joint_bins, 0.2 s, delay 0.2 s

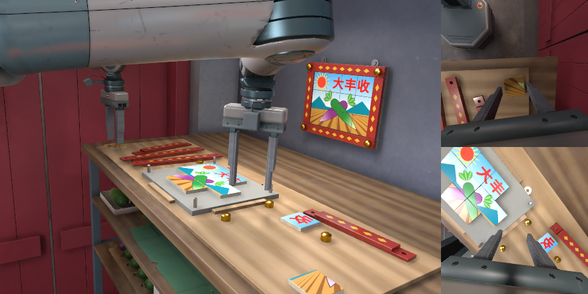R joints 98 26 -104 95 -83 78 22, 627 -105 76, -1 1 -100, 71 -70 -1, 68. L joints 102 82 -111 110 88 -81 -141, 473 533 41, 0 0 -100, -18 98 0, 68. Torso joints 633. Base. Camera 190 -777 350, 46 86 -24, 89 -46 4

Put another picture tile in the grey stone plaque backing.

125 134 127 115 128 127 148 135 128 128 128 128 128 128 128 135 128 128 128 128
